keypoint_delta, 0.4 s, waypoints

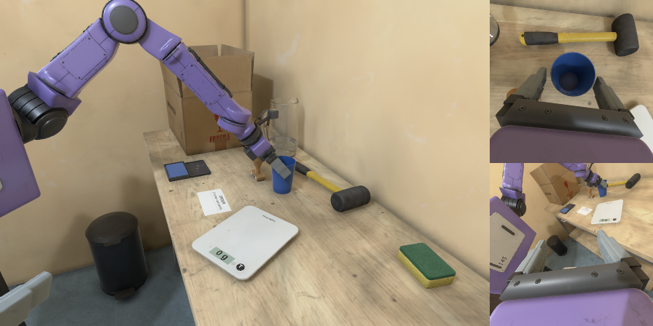R -256 232 229, 15 30 94, 94 24 -22, 94. L 100 415 827, 63 76 15, 24 0 -97, 91. Camera 501, 0 44 90, 100 1 0

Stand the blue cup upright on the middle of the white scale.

R500501499499499500500499500 L516518503500497506501499494
